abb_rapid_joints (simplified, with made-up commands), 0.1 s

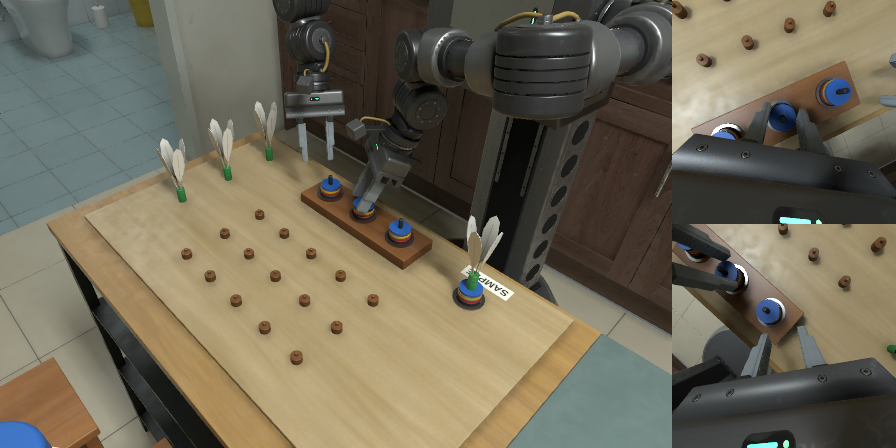R joints 104 33 -108 127 -54 -10 -59, 468 -112 94, 21 37 -91, 86 -50 0, 38. L joints 100 10 -105 123 -70 -23 -9, 468 27 71, 36 -21 -91, -50 -87 0, 37. Torso joints 617. Base. Camera 969 605 648, -47 -61 -64, -80 61 0
T_ROB_R: MoveAbsJ [104.1,33.0,-108.0,126.9,-53.6,-9.9,-58.6], v10, fine, tool0;
T_ROB_R: g_MoveTo 38.0;
T_ROB_L: MoveAbsJ [100.4,9.9,-104.9,122.6,-69.6,-22.9,-9.3], v10, fine, tool0;
T_ROB_L: g_MoveTo 36.6;
Set_torso [617.0];
Set_base [0.0,0.0,0.0];

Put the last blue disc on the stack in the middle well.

T_ROB_L: MoveAbsJ [100.2,9.9,-105.0,122.5,-69.5,-23.0,-9.4], v20, fine, tool0;
T_ROB_L: g_MoveTo 49.6;
